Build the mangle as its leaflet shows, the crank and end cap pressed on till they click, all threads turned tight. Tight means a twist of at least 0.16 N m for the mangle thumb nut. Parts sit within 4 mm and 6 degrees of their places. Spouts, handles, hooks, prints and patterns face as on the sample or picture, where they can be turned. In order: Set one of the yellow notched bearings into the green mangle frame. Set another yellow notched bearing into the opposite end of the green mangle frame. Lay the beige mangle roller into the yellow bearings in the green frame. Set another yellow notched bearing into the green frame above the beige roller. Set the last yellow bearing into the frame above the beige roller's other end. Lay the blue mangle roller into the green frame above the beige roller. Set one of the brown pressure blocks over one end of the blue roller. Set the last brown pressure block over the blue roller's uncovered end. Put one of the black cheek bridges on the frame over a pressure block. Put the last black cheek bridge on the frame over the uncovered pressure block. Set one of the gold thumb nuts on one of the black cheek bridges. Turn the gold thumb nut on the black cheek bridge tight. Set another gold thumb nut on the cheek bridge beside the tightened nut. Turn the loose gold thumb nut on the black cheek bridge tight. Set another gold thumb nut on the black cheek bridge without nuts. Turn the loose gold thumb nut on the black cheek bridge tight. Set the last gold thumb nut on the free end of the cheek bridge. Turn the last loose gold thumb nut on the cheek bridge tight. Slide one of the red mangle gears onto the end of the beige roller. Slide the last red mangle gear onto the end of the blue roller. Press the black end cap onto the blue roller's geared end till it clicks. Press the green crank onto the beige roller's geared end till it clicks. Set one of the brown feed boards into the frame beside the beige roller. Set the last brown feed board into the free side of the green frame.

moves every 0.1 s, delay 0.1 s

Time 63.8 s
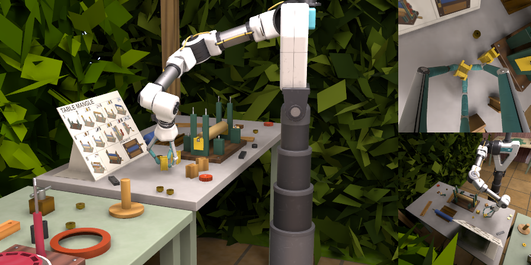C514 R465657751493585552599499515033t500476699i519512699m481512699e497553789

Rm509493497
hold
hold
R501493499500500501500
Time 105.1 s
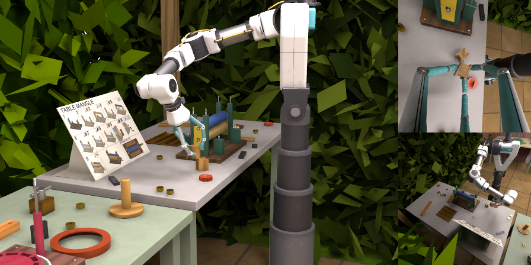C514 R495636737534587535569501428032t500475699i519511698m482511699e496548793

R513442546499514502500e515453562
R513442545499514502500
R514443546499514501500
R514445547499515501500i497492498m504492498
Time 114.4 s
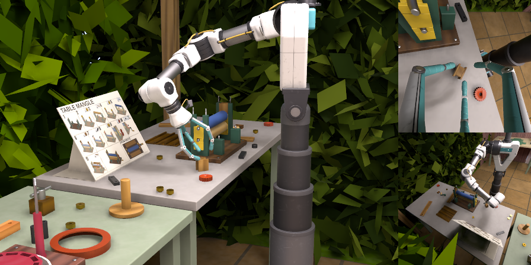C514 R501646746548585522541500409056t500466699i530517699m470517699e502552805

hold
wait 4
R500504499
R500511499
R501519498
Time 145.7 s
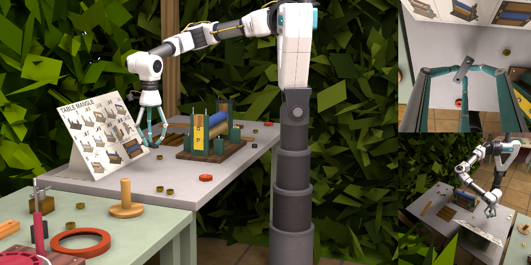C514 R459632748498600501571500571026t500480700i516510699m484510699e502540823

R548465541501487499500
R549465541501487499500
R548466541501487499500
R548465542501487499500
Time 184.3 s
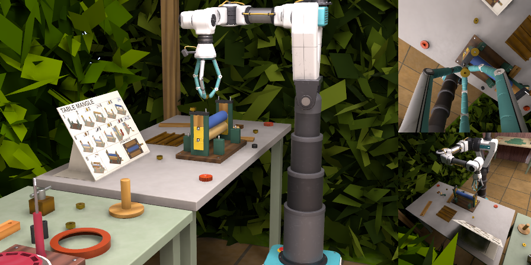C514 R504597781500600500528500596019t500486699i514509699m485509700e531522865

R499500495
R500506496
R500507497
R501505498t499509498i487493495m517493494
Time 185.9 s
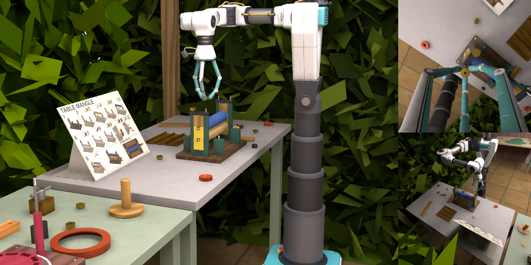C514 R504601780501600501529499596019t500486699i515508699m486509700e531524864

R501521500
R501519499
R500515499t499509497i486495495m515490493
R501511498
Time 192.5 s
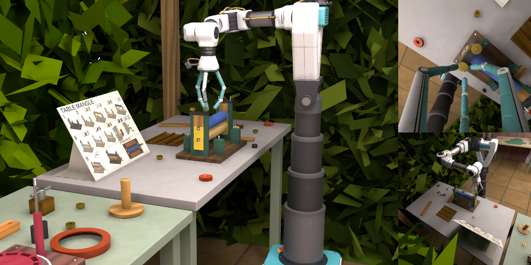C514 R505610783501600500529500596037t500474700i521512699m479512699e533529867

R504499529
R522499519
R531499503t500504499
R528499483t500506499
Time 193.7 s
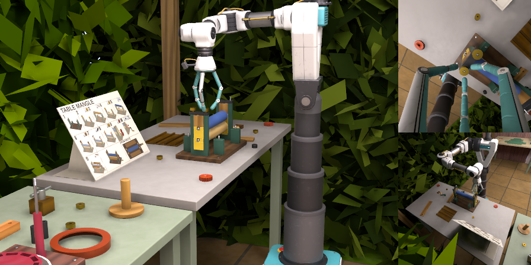C514 R504610781501600500529500596037t500474700i521512699m479512699e531530865

hold
hold
hold
R501502499
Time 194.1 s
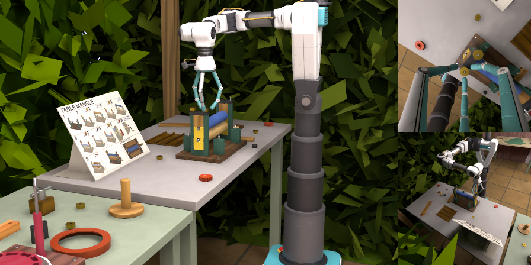C514 R504610780500600500529500596036t500475700i521512699m479512699e531530865

R501504499t500503500i498499500m502499500
R501505499t500505500i494496500m504498500
Rt500505500i492495500
Rt500505500i496498500m504498500
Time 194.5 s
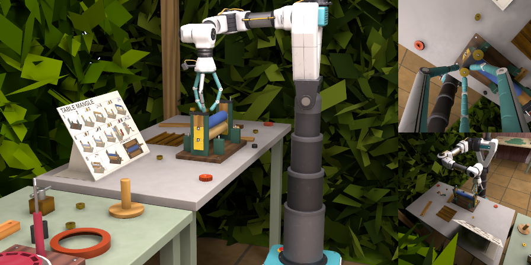C514 R504611781500600500529500596027t500480700i516509699m482510699e531531865

Rt500505500i497499500m504498500
Rt500501500i499500500m500499500
Rt500508497i490494496m509494496
Rt500515494i481489492m518489492
R501499498500503500500t500519493i476486490m523487490
R501498498500519500500
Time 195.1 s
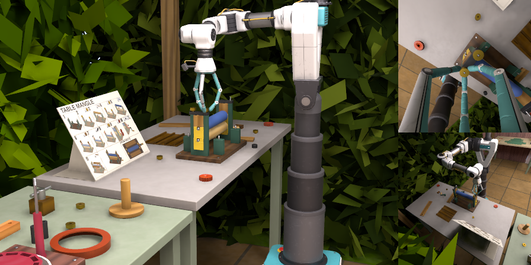C514 R504611781500600500530500596019t500484698i513507698m485508698e531531865

R501498498500537500500t500517494
R501498499501551500500i477488490e501501502
R501498499501554500500t500516494i476489490m521485491
R501498499501541500500
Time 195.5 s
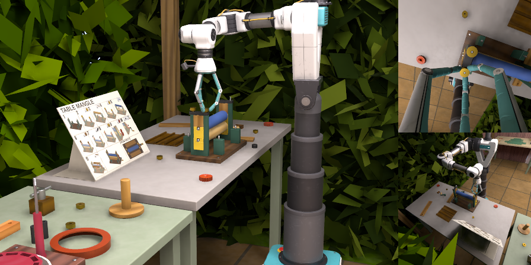C514 R504611781500600500569500572018t500485698i514506699m487510698e531531864

Ri475490490m520485491
hold
hold
R501498498
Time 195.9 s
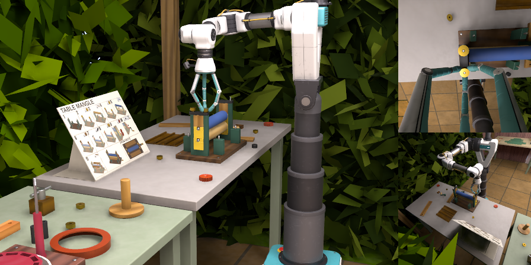C514 R504611781500600500583500556018t500485698i514506699m486509698e531531864

Ri475491490m520485491
R501498498500507500500
R501498498500520500500
R501498498500532500500
R501498498500539501500t500517494i473490489m522483490
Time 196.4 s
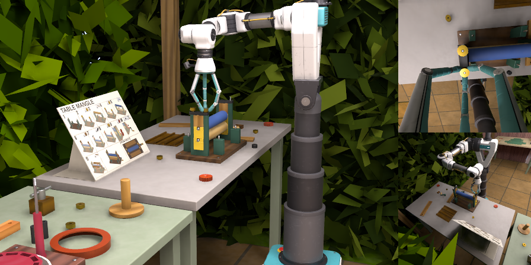C514 R504611781500600500588499547018t500485698i514507699m486509698e531532864

R501498498500534501500t500520493i469488487m525481488
R501498498500522500500t500515495i474491490m520484491
R501498498500510500500t500517494i472491489m522483490
Rt500519493i469489487m525481488
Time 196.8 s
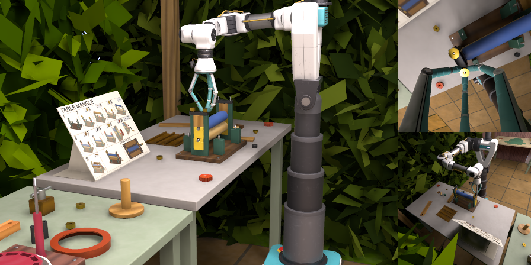C514 R504611781500600500599500514018t500485698i514506699m486509698e531533864

Rt500522491i465488484m528479485
Rt500523491i464487483m529478484
R501498498500503500500
R501498498500520500500
R501498498500536500500
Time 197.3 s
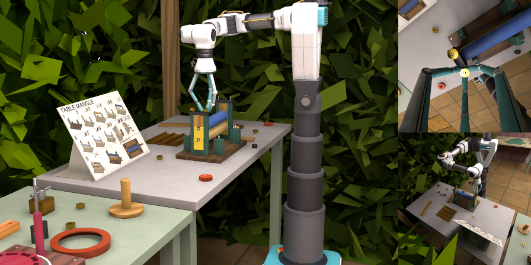C514 R504611781500600500600500508018t500485698i513506698m487509698e532533864

R501498498500535500500
Ri463488483
Ri461490483m527476485
hold
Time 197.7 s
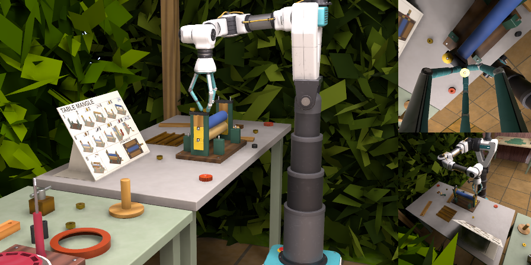C514 R504612781500600500598500479018t500485698i515505698m488510698e532534864

Ri461492483m526475485
hold
R501498498500505500500
R501498498500511500500i460493483m526474485
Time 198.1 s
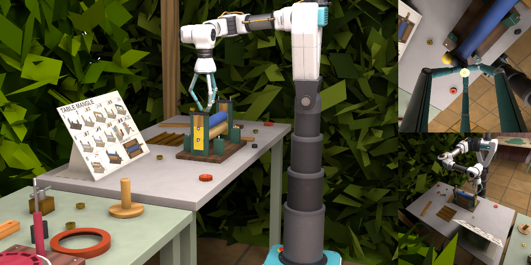C514 R504612781500600500598500478018t500485698i514505698m488510698e532534864

R501498498500513501500e501496502
R501498498500510501500
Ri459494483m525473485
hold
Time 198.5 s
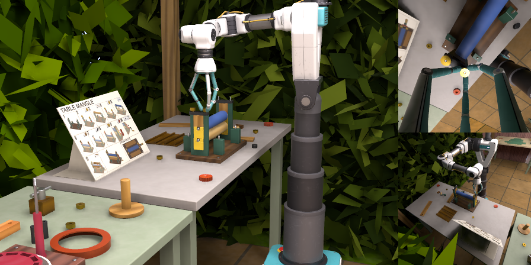C514 R504612781500600500594500467018t500485698i514505699m488510698e532533864

Rt501522492i459495482m525472485
R500498498500501500500
R500498498500502500500
R500498498500507500500
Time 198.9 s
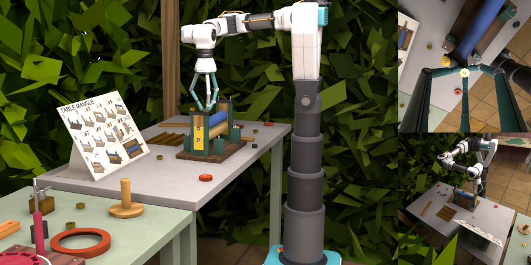C514 R504612781500600500594500466018t500485698i514506698m487510698e532533864

R501498498500511500500t501522492i459495482
R501498498500511500500
hold
Rt501522492i458496482m525471484
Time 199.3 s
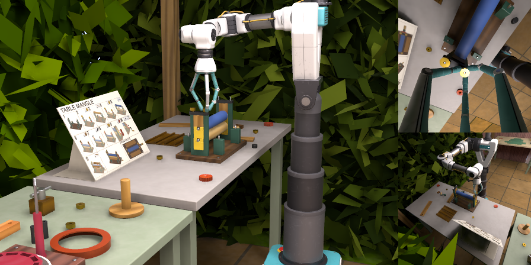C514 R504612781500600500591500458018t500485698i514506698m487510698e532533865

hold
hold
Rt500511497i480494493m514486494
Rt500501500i500499500m501500500
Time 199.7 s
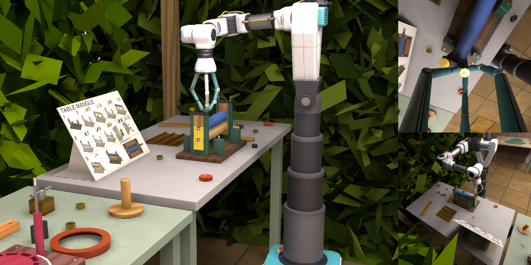C514 R504612781500600500590500457018t500485698i514506699m487509698e532533865

Rt500499500i501501500m499501500
Rt500499500i500502500m498501500
Rt500499500i500502500m497500500
Rt500498500i500502500m497500500
Rt500494500i504506500m495501500
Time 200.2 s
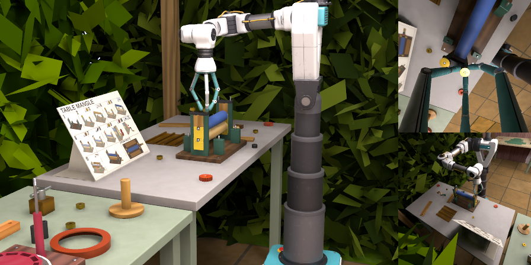C514 R504611781500600500590500456024t500482699i517506699m485511699e532533864

Ri505507500
Ri504504500m496501501
Rt500498501i501501500
hold
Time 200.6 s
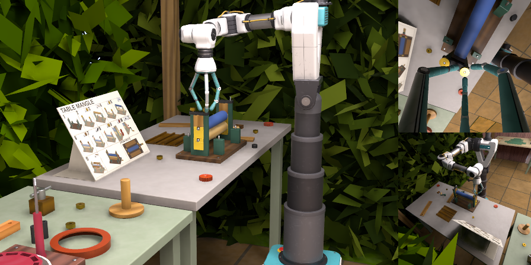C514 R504611781500600500590500456036t500476700i521512699m479512700e532533865

hold
R500493498
R499487499t500498500i502501500m498501500
R494480499500498500500
R487478500500495500500
R473479502500490500500
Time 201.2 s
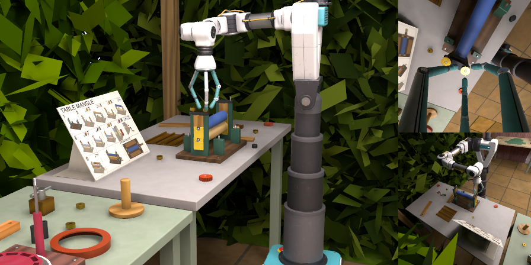C514 R503607781500600500590500457040t500474700i523513699m478513700e531531864

R459483504500485500500
R448492505500480500500
R441502507500478500500
R442518507501477501500
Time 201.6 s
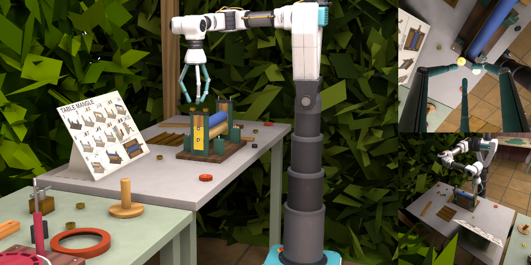C514 R490603782501600499596499473040t500474700i523513699m477514700e529529861

R446532506501477501500
R452545504500476501500
R457552503500476501500
R461556501500476501500
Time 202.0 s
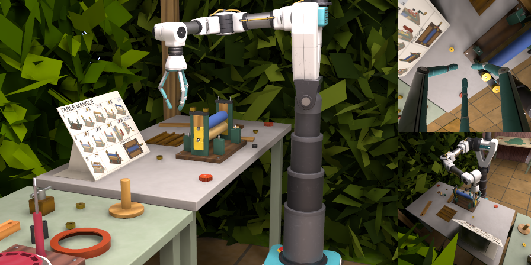C514 R472613784501600500600499499040t500474700i523513699m477514700e525535853

R465559500500477502500
R471560499500480502500
R477561499500483502500
R484560499500488501500
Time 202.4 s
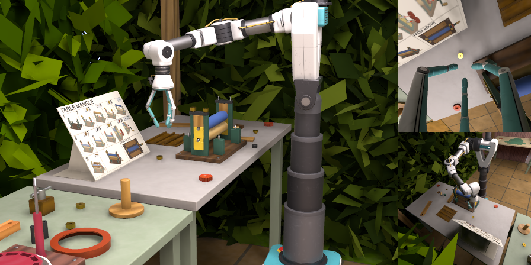C514 R460633784501600500597499524040t500474700i523513699m477514700e523545844

R490556499500492501500
R495546499
R498534499500498501500
R500520499
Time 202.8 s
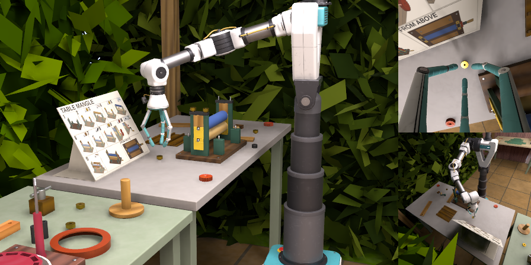C514 R457651784501600500595499533040t500474700i523513699m477514700e524553837

R500510499
hold
R501501499
hold
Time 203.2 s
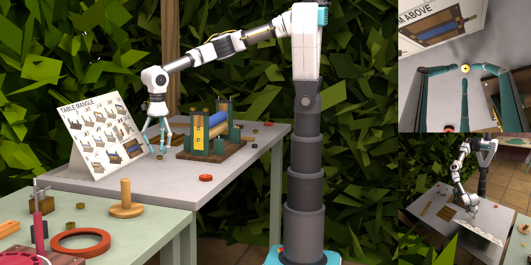C514 R457655784500600500594500533040t500474700i523513699m477514700e524555836

hold
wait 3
R501504500
R502510500
R502516500
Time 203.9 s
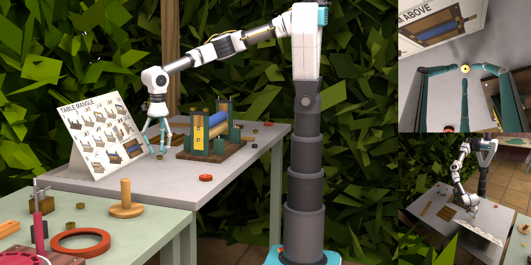C514 R457656785500600500594500533040t500474700i523513699m477514700e524555836

R501516500
R501512499
hold
hold
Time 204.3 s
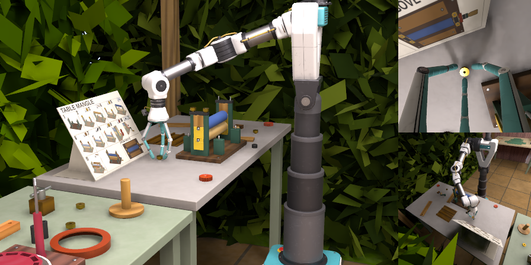C514 R457661785500600500594500533040t500474700i523513699m477514700e525558835

Rt500503500i498499500m503498500
Rt500509500i493496500m507495500
Rt500513500i490494500m511494500
Rt500513500i490494500m511494500
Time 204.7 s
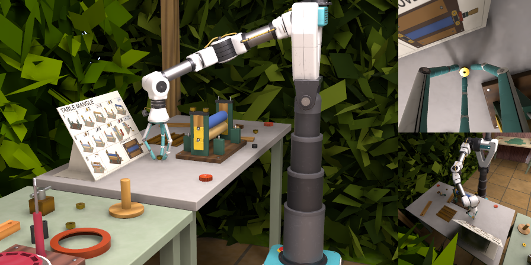C514 R457661785500600500594500533025t500482700i517510699m484509700e525558834

Rt500506500i491495500m505497500
Rt500503498i496498498m505496497
Rt500507496i491495495m510493495
Rt500512495i486492493m516491493
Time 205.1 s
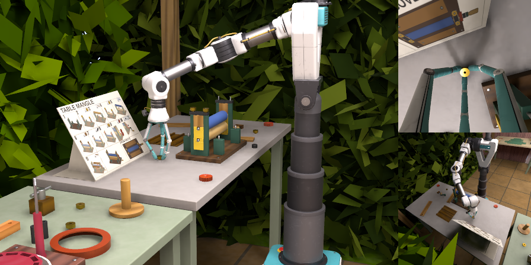C514 R457661785500600500594500533021t500484699i515509699m485508700e525558835

Rm515492494
Ri487492495
Rt500510497
hold
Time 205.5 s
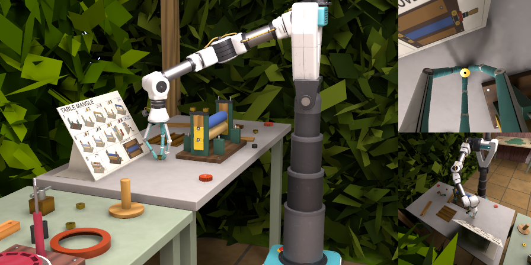C514 R457661785500600500594500533019t500485699i515508699m486509699e525558835

hold
R501493499
R502485500
R506473506500498500500i486494496
R513464513500496500500
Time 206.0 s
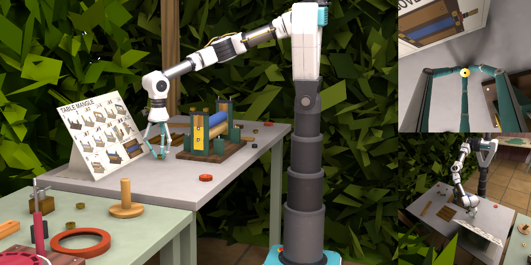C514 R457659785500600500594500533019t500485699i515508699m486509699e525556837

R523459524500492500500
R531458532500490499500
R537458539501488499500
R539459541500487499500
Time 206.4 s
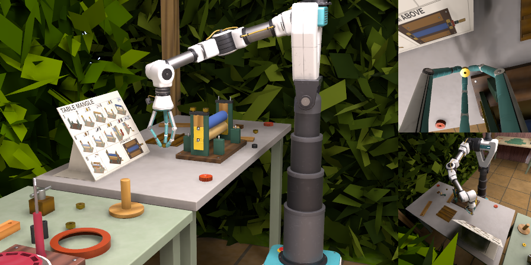C514 R464646793500600500591500541019t500485699i515509699m486509699e529548854

R538458542500485499500
R536459543500484498500
R533458544500483498500
R531458545500482498500
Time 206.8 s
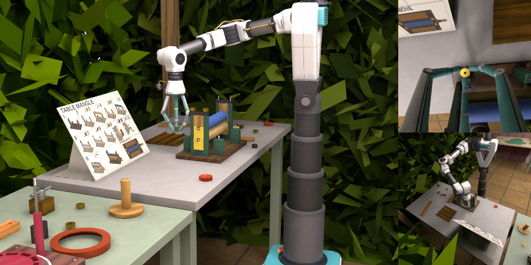C514 R476633807500600500583500556019t500485699i515509699m486509699e538540872

R532458544500482498500
R534459543500483498500
R538460541500485499500
R541461539500486499500
